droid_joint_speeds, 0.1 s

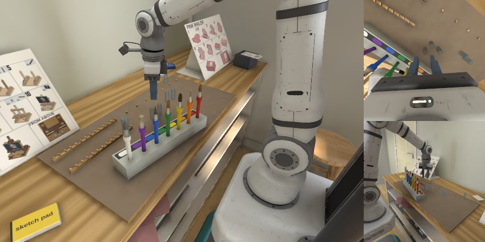R joints 2 10 111 0 60 -35, 502 -13 145, 0 0 -100, 54 -84 -1, 29. Torso joints 345. Base. Camera 111 499 502, 38 -71 -59, -86 -50 5

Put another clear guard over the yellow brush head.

[0.35, 0.28, -0.07, 0.00, -0.21, -0.35, 0.74, 0.000, 0.000, 0.000, 0.00]
